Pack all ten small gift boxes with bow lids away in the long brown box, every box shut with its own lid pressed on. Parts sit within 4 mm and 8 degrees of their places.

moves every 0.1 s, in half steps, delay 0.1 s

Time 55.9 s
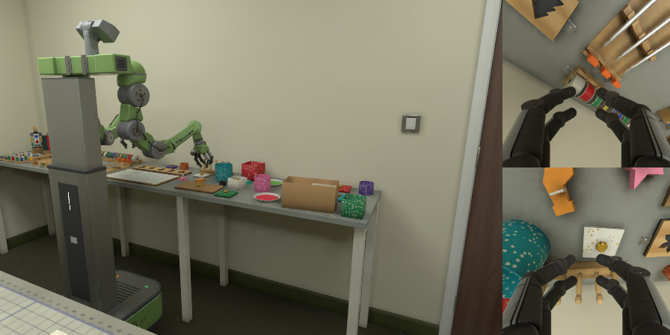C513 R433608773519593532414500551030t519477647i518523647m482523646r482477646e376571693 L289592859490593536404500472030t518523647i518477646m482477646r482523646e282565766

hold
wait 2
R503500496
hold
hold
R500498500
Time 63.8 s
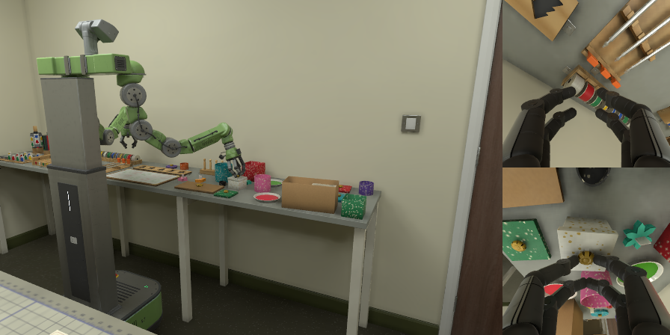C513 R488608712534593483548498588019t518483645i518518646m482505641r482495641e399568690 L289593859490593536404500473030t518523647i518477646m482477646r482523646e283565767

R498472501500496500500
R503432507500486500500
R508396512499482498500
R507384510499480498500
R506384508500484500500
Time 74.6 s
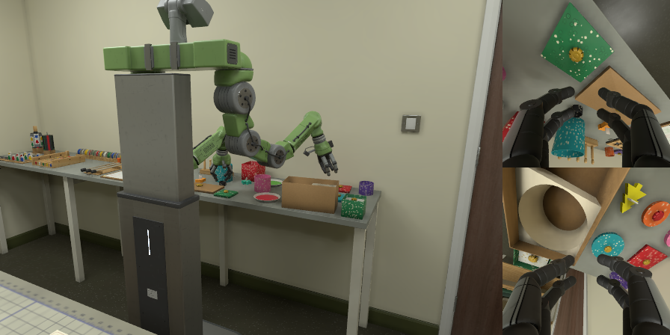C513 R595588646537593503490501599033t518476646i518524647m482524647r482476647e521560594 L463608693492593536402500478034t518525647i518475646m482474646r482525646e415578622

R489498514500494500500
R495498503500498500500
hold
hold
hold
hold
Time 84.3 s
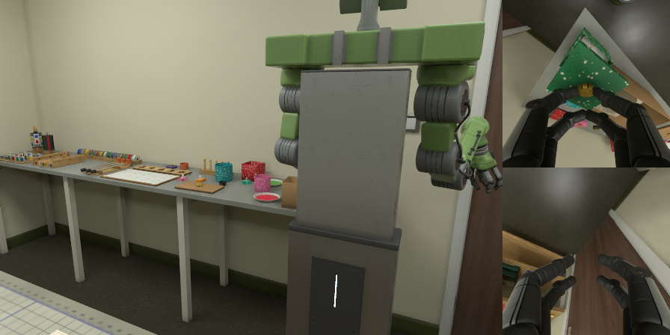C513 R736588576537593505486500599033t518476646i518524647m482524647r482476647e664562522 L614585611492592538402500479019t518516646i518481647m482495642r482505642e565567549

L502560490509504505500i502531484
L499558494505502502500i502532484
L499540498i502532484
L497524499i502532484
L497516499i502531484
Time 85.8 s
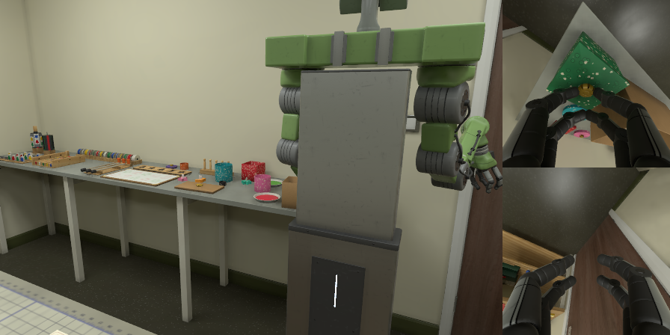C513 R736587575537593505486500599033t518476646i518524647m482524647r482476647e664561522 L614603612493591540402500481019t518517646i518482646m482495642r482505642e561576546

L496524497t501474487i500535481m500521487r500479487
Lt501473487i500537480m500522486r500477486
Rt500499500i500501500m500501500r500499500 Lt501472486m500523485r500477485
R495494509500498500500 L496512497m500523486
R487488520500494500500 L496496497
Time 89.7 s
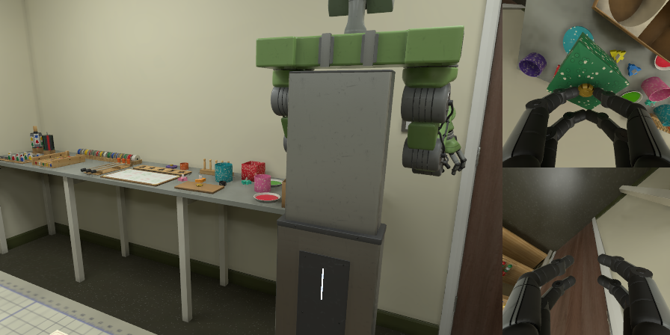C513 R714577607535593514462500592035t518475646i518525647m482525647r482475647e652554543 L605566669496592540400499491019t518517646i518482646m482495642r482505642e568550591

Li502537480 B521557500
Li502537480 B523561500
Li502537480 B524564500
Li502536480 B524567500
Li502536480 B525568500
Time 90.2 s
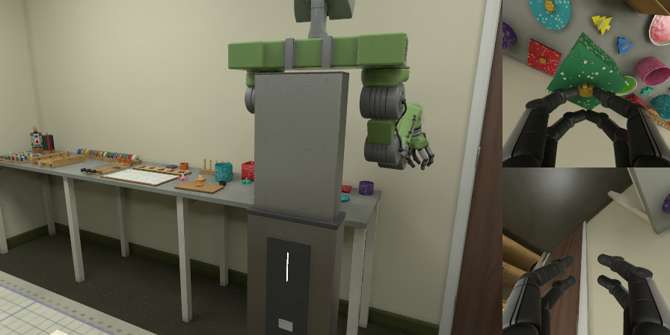C513 R692577631535593514462500593035t518475646i518525647m482525647r482475647e631554566 L583566692496591540400499491019t518517646i518482646m482495642r482505642e546550615

Li502536480 B525568500
Li502537480 B525567500
Li502537480 B524565500
Li502537480 B523561500
Li502537480 B521557500
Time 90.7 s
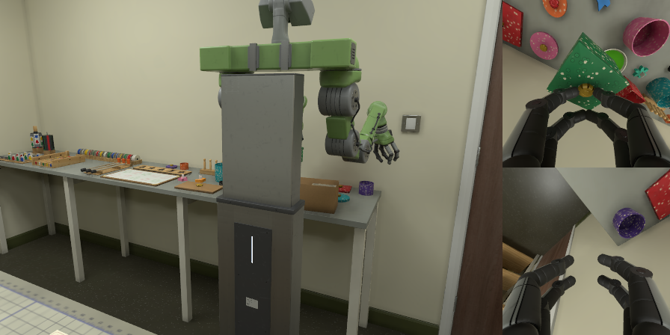C513 R666576659535593514462500593035t518475646i518525647m482525647r482475647e605554594 L557566721496592540400500491019t518517646i518482646m482495642r482505642e521550643

L502496495i502537480 B520552500
Li502536480 B517546500
R502498495 Li502536480 B515540500
Lt500475488i502537480 B512532500
Li502537480 B509524500
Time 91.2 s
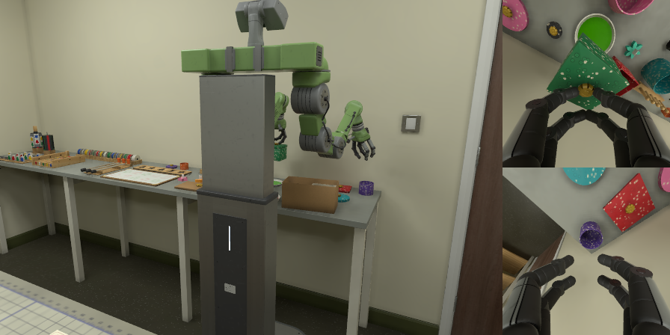C513 R646576682535593514462500593035t518475646i518525647m482525647r482475647e584554618 L537566744496592540400500491019t518517646i518482646m482495642r482505642e500550666

Li502537480 B506516500
Li502536480
Li502536480
Li502536480
Li502537480
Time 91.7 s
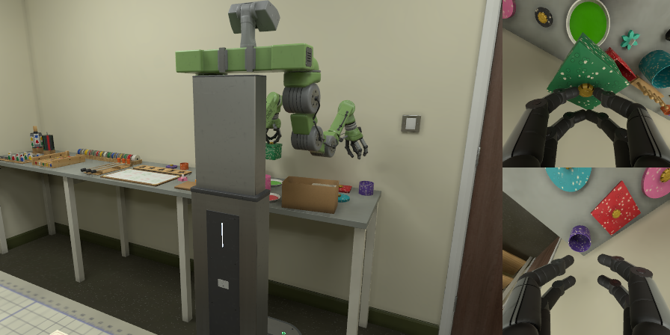C513 R642576686535593514462500593035t518475646i518525647m482525647r482475647e581554621 L533566748496592540400500491019t518517646i518482646m482495642r482505642e497550669

Li502537480
Li502537480
Li502536480
Li502536480
Li502536480
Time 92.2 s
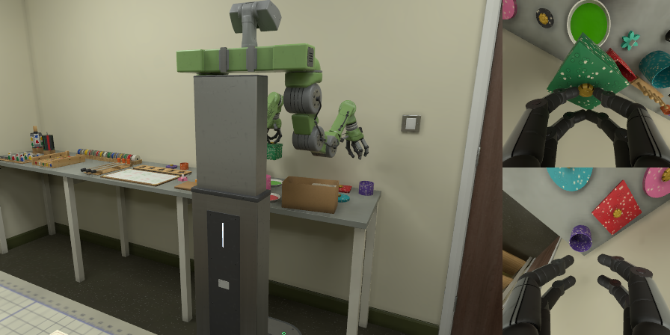C513 R643577686535593514462500593035t518475646i518525647m482525647r482475647e581554621 L534566748496592540400500491019t518517646i518482646m482495642r482505642e497550669

Li502537480
Li502537480
Li502537480
Li502537480
Li502536480
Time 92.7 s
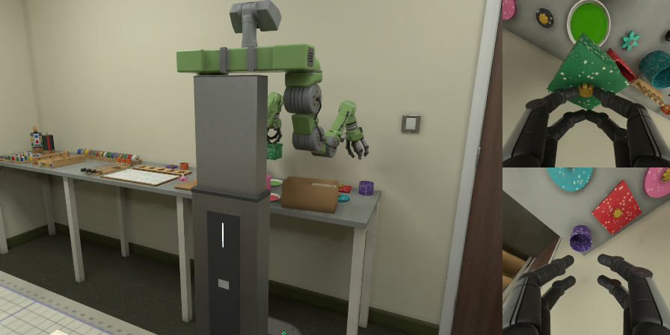C513 R643576686535593514462500593035t518475646i518525647m482525647r482475647e581554621 L534566747496592540400500491019t518517646i518482646m482495642r482505642e497550669

L490500503i502536480
L480504510i502536480
L462510523i502537480
L446516535i502537480
L427524551499500498500i502537480
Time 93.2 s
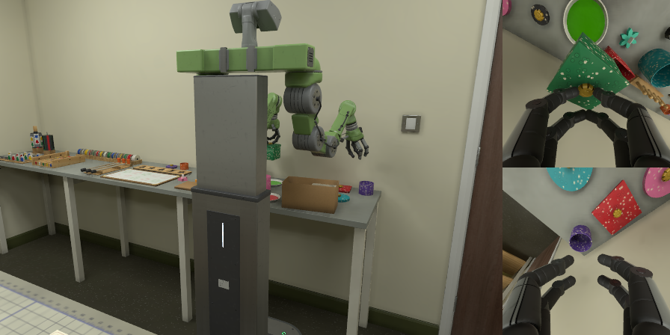C513 R643576686535593514462500593035t518475646i518525647m482525647r482475647e581554621 L529568751496592540400499491019t518517646i518482646m482495642r482505642e494551671

L417528558i502537480
L420526554i502537480
L431520547500502500500i502536480
L452514530i502536480
L470508517500500500500i502536480
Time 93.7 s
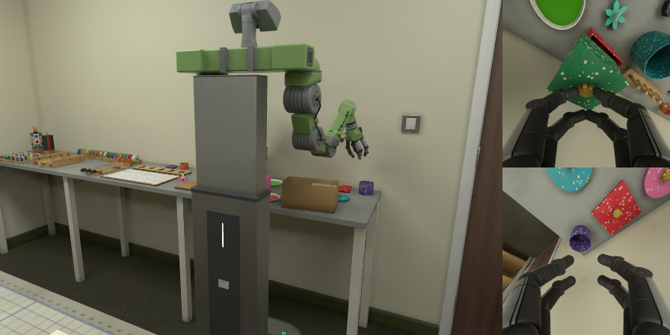C513 R643576686535593514462500593035t518475646i518525647m482525647r482475647e581554621 L511575764497592539400500492019t518517646i518482646m482495642r482505642e486553677

L486508507i502537480
L496512500i502537480
L498524496i503537480
L500532496i503536480
L499540498i503536480
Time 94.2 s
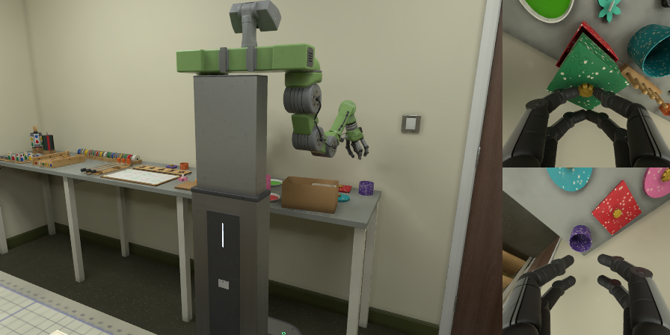C513 R643576686535593514462500593035t518475646i518525647m482525647r482475647e581554621 L507580767497592539400500492019t518517646i518482646m482495642r482505642e483555677

L499544498i503536480
L498550496i503537480
L500550496i503537480
L500548496i503537480
L501544497i503537480
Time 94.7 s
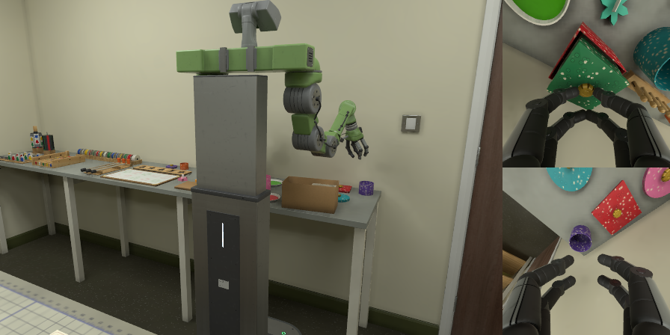C513 R643576686535593514462500593035t518475646i518525647m482525647r482475647e581554621 L507592767497592539400500492019t518517646i518482646m482495642r482505642e482559674

L499538498i503537480
L499532498i503536480
L499522498i503536480
L499516498i503537480
L499508498i503537480
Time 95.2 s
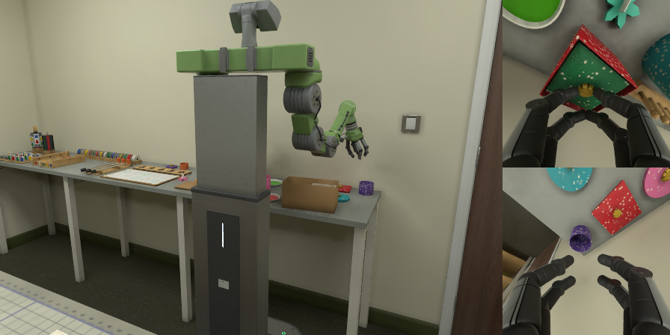C513 R643576686535593514462500593035t518475646i518525647m482525647r482475647e581554621 L508602767497592539400500492019t518517646i518482646m482495642r482505642e482563672

Li503537480
Li503537480
Li503537480
Lt500479491i502530485m500517490r500482490
Lt500492497i501512496m500507497r500493497
L499498498t500501500i500500501m500499500r500501500
Lt500501500i500499500
L499498498t500501500i500498500m500499500r500501500
Lt500501500i500498500m500498500r500502500
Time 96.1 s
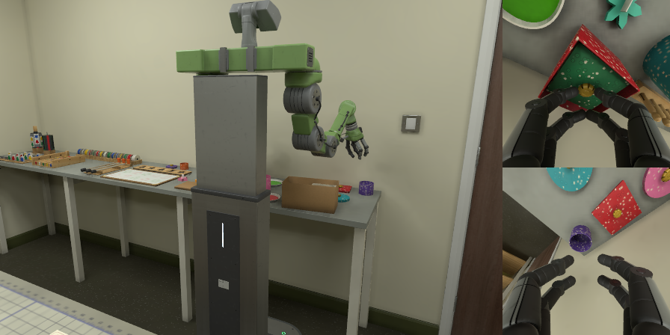C513 R643576686535593514462500593035t518475646i518525647m482525647r482475647e581554621 L508603767497592539400500492024t518519647i518480647m482493642r482507643e482563672

L499496498t500504500i500495500m500494501r500506501
L499494498t500508500i500492500m500487503r500513503
L499492498t500505500m500486503r500514503
L498484496i500499500m500489503r500511503
L498474496r500507501
L503462496m500497501
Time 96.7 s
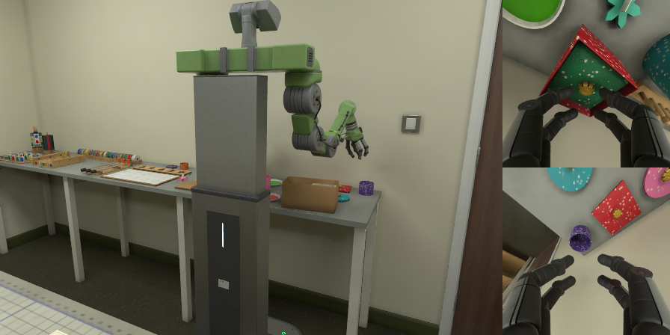C513 R643576686535593514462500593035t518475646i518525647m482525647r482475647e581554621 L508600767497592539400500492037t518526647i518473647m482477646r482522646e482562673

L510454493m500498500
L529460482500502500500
L550478469500504500500
L572492456498504501500
L592502447498504501500
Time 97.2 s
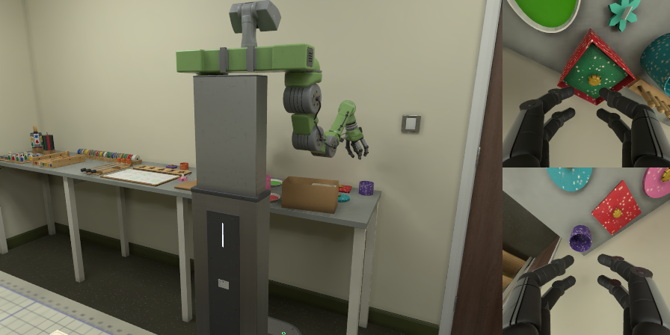C513 R643576686535593514462500593035t518475646i518525647m482525647r482475647e581554621 L513593764498592539400500493036t518526647i518474647m482475646r482525646e485560672

L605512441498506501500
L607524437499506498500
L605536438499506498500
L602546440499506498500
L590548447499506498500
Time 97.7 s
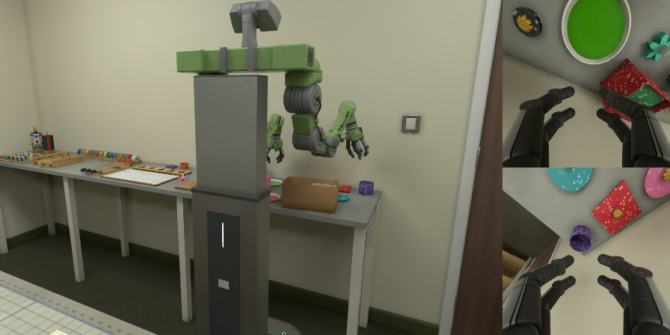C513 R643576686535593514462500593035t518475646i518525647m482525647r482475647e581554621 L540597749499592538400500498035t518526647i518474647m482475646r482525646e495561666

L574544455499506498500
L553532468
L532520480500502500500
L515508490
hold
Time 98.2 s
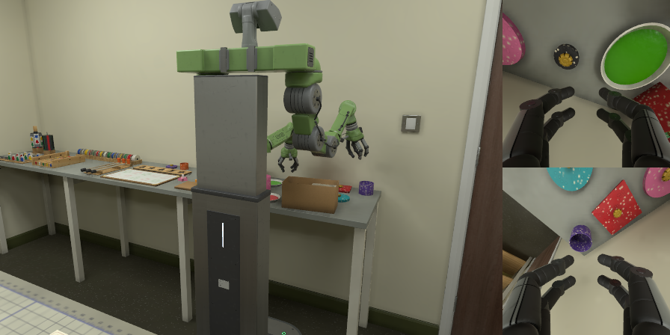C513 R643577686535593514462500593035t518475646i518525647m482525647r482475647e581554621 L558607739500593538400500501035t518526647i518474647m482475646r482525646e503561662

L496498497
hold
hold
L505506493
L516516488
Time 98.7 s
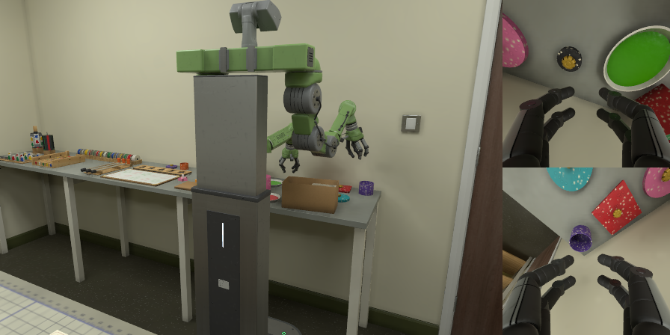C513 R643576686535593514462500593035t518475646i518525647m482525647r482475647e581554621 L559608738500593538400500502035t518526647i518474647m482475646r482525646e503561661

L530534479
L538548473499502498500
L531548476
L515534486
L504520494
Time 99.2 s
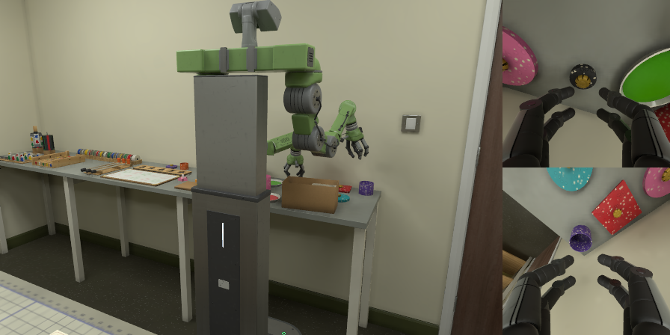C513 R643577686535593514462500593035t518475646i518525647m482525647r482475647e581554621 L566617733501593537400500502035t518526647i518474647m482475646r482525646e507560660

L498512496
L497504499
hold
hold
hold
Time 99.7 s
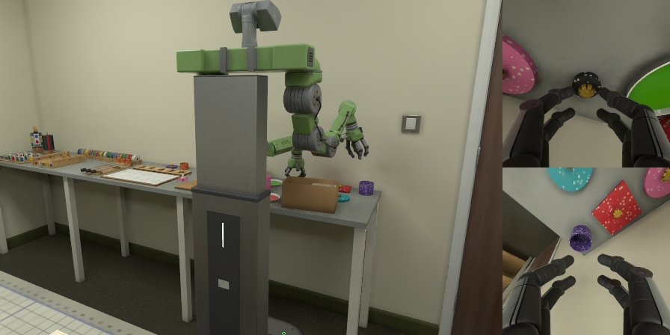C513 R643576686535593514462500593035t518475646i518525647m482525647r482475647e581554621 L567621733501593537400500502035t518526647i518474647m482475646r482525646e507560659

hold
L496498500
L496496500
L496496500
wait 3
Lt500495500i500505500m500505500r500496500
Lt500489500i500511500m500510500r500490500
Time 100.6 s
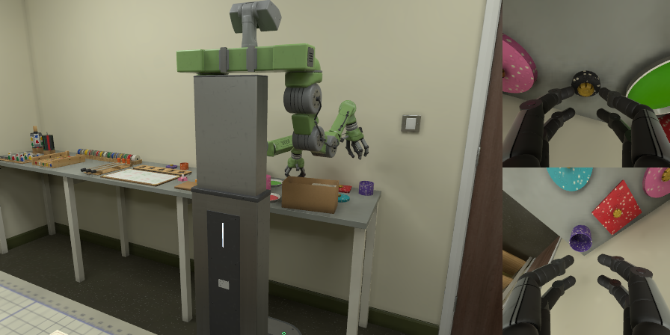C513 R643576686535593514462500593035t518475646i518525647m482525647r482475647e581554621 L567621733501593537400500502035t518526647i518474647m482475646r482525646e507561659

Lt500495500i500504500m500504500r500497500
Lt500490496i500515495m500515495r500486495
Lt500482491i500528487m500526488r500475488
Lt500474487i500537479m500533481r500466481
R495502503 Li500536480m500522487r500477487
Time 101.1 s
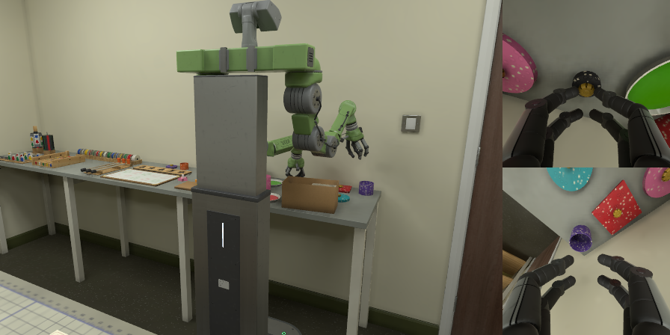C513 R643576686535593514462500593035t518475646i518525647m482525647r482475647e581554621 L567621733501593537400500502020t518518646i518482646m482493642r482508642e507561660

R490512511 L497496499t500474488i500537480m500522488r500478488
R481528525 L497490499
R468550544 L497480499m500522487
R463572556 L489462496
R460586559 L475438490
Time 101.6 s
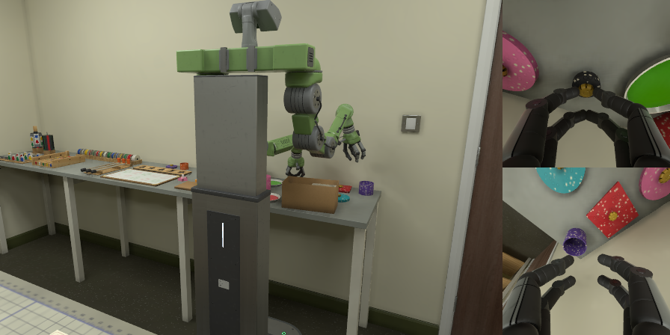C513 R640583691535593514462500593035t518475646i518525647m482525647r482475647e579556623 L567619733501593537400500502018t518517646i518482646m482495642r482505641e507560660

R464588549 L455420480
R475582532502502499500 L436408469
R487566515 L417408462
R493546503 L405420455
R496524500 L402440454499498503500
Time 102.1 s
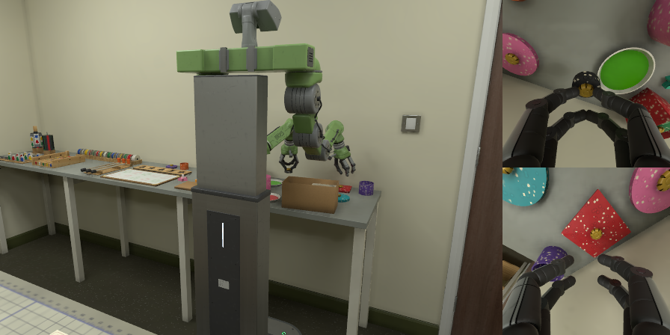C513 R633604702535593513463501593035t518475646i518525647m482525647r482475647e576560627 L555599727502593538400501503018t518517646i518482646m482495642r482505641e499566655

R496510497 L409462459
L427480469
R499500498 L449494478
L472500487
L487500495
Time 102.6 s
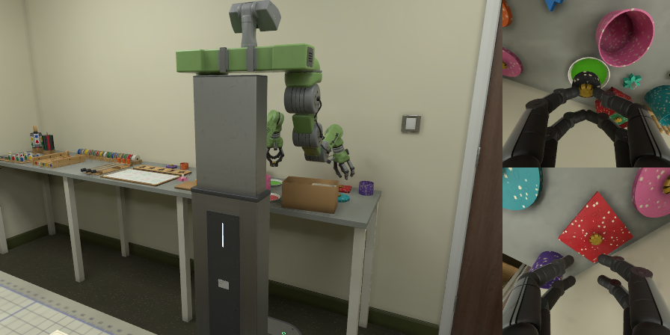C513 R632608702535593514463500593035t518475646i518525647m482525647r482475647e575561626 L534589718502593538400501502018t518517646i518482646m482495642r482505641e486570646

hold
hold
hold
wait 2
R499496498 L499500498
hold
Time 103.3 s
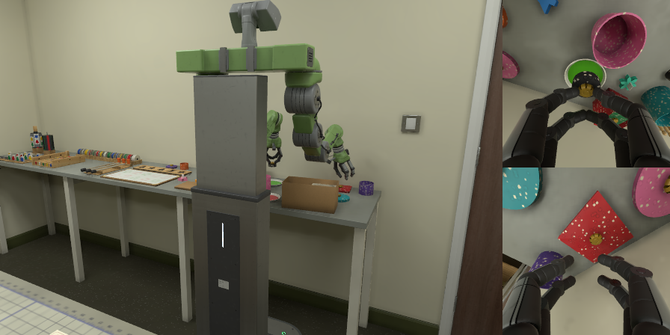C513 R633608702535593514463500593035t518475646i518525647m482525647r482475647e575561626 L533590718501593537400500502018t518517646i518482646m482495642r482505641e486570646

hold
hold
R495508507
R490520516
R488540521
R489550519
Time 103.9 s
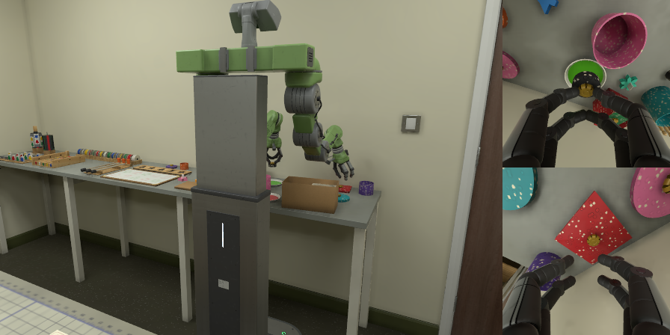C513 R632610704535593514463500593035t518475646i518525647m482525647r482475647e575560627 L533590718501593537400500502018t518517646i518482646m482495642r482505641e486570646

R492546511
R495532503
R497518499 L498498496
R498510496
hold
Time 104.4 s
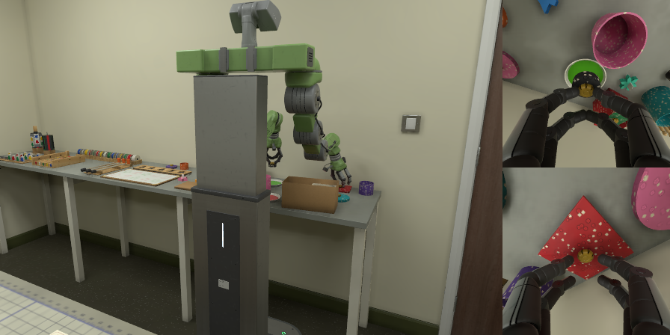C513 R631620707535593513463500593035t518475646i518525647m482525647r482475647e575560629 L533590718501593537400500502018t518517646i518482646m482495642r482505641e486570646

hold
hold
Rt500502500i500497500m500497500r500503500
R499498498t500508500i500492500m500491500r500508500
Rt500511500i500489500m500489500r500511500
Rt500502500i500495499m500495499r500505499
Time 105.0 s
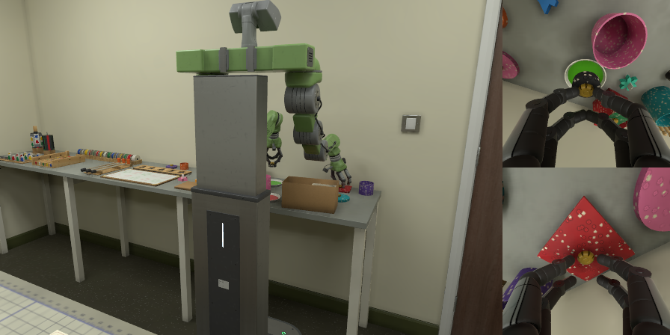C513 R631621707535593514463500593029t518478646i518522647m482522647r482478647e575560629 L533590718501593537400500502018t518517646i518482646m482495642r482505641e486570646

Rt500509496i500484494m500485494r500515494
Rt500519490i500470485m500474486r500526486
Rt500519491i500473486m500478488r500522488
R499496498t500511496i500483493m500496498r500504498
R499492498t500509497i500485495m500498500r500502500
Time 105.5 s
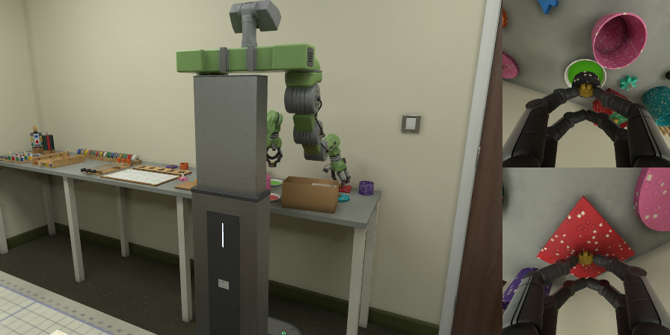C513 R631621707535593514463500593020t518482645i518518646m482505641r482495641e575560629 L533590718501593537400500502018t518517646i518482646m482495642r482505641e486570646

R497484499i500485494
R495474498m500497499
R487454495500502500500
R474434493500506500500
R453418490500514500500t500512495i500483493m500495497r500505497
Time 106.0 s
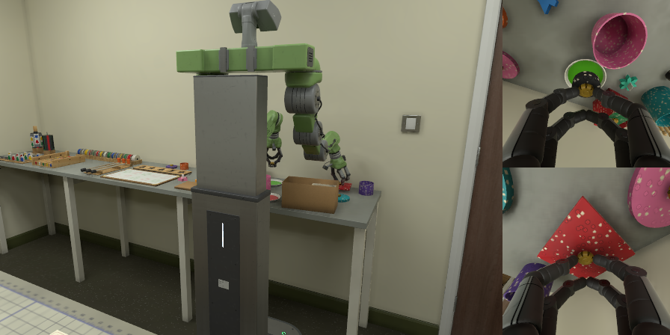C513 R630615707535593514463500593021t518481646i518518646m482506642r482493642e574560628 L533590718501593537400500502018t518517646i518482646m482495642r482505641e486570646

R437408488500518500500t500515494i500480491m500491495r500509495
R434410488498518501500t500517493i500476489m500488494r500512494
R443422488498516501500t500520491i500472486m500485492r500515492
R463444491498512501500t500522489i500469484m500482490r500518490
R482466495t500524488i500466482m500479488r500521488
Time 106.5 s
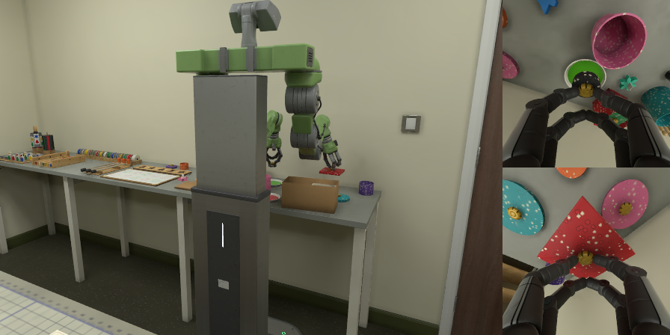C513 R616594704536593510476500597020t518482646i518517646m482505641r482495641e568559629 L533590718501593537400500502018t518517646i518482646m482495642r482505641e486570646

R495484498t501521490i500469484m500483490r500517490
Rt501514494i500478490m500491496r500509496
Rt500509497i500485495m500498500r500502500
R496498497m500498499
hold
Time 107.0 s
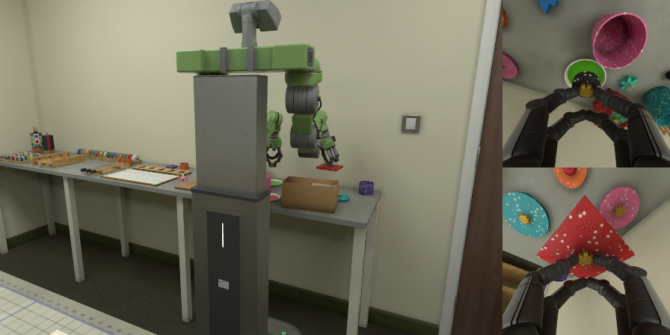C513 R614590704536593508478500598020t519481645i518518646m482506642r482494642e567557630 L533590718501593537400500502018t518517646i518482646m482495642r482505641e486570646

Ri500485494r500503498 B500504500
R499498498 B499512500
B497521500
B496529500
B496536501
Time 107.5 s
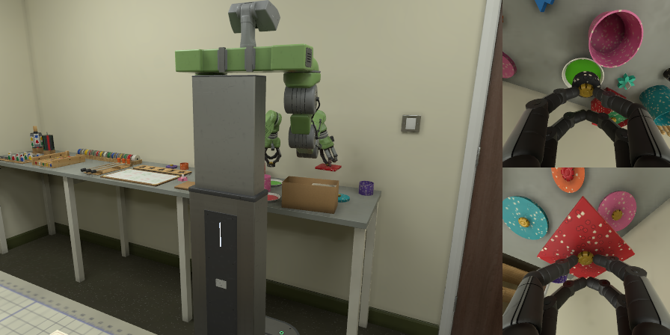C513 R611590705536593508478500598021t518481646i518518646m482507642r482494642e563557631 L530590719500593537400500502018t518517646i518482646m482495642r482505641e482570648

B495543501
B494550500
B493556500
B493560500
B492563500
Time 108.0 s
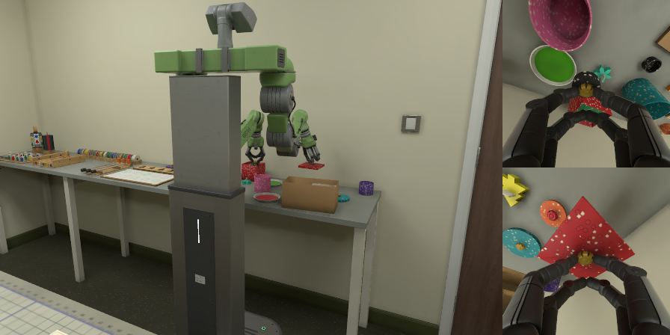C513 R588590714536593508478500598021t518481646i518518646m482507642r482494642e541557640 L507590728501593537400500502018t518517646i518482646m482495642r482505641e459570656

B492566500
B492568501
B492568501
Lt500475488i500538479 B492567500
B492566500
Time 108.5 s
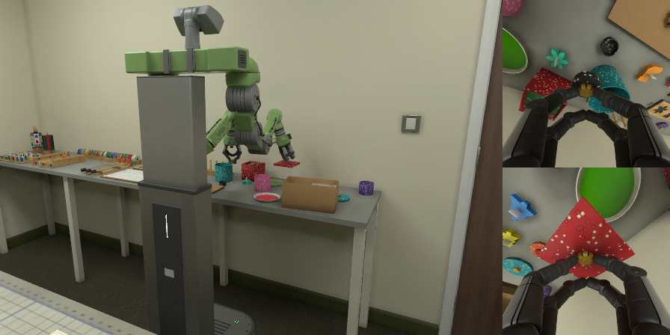C513 R554590727536593508478500598021t518481646i518518646m482507642r482494642e508557652 L473590740501593537400500502018t518517646i518482646m482495642r482505641e427570669

B492563500
B492559501
B493554501
B494548500
B495542500
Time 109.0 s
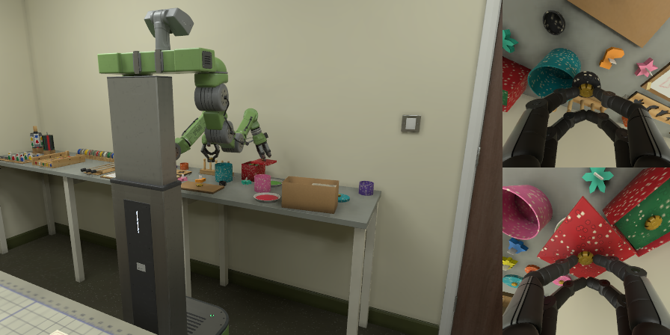C513 R523590738537593508478500598021t518481646i518518646m482507642r482494642e477557664 L442590752501593537400500501018t518517646i518482646m482495642r482505641e396570680

B496534500
B497527500
B498518500
B499510500
hold
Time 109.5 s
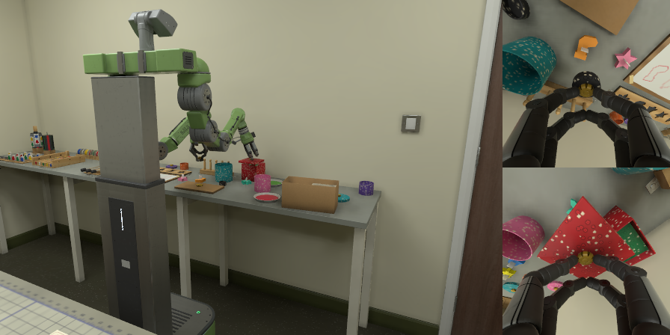C513 R507590744537593508478501598021t518481646i518518646m482507642r482494642e462557670 L426590758501593537400500502018t518517646i518482646m482495642r482505641e380570686

hold
hold
hold
hold
hold
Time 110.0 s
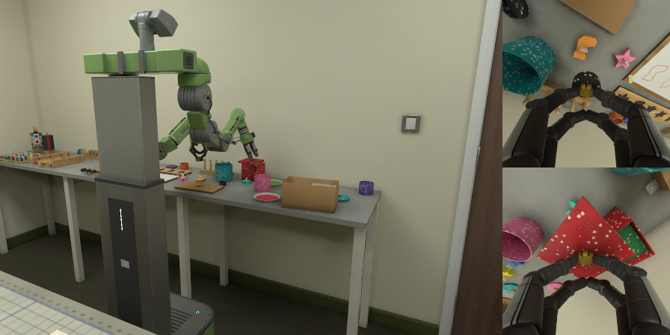C513 R508590744536593508478500598021t518481646i518518646m482507642r482494642e461557670 L427590758501593537400500502018t518517646i518482646m482495642r482505641e380570686

R497498508
R501502520501500497500
R506506539502502495500
R507508556503502492500
R505508566503502492500t500512495i500484494m500495498r500505498
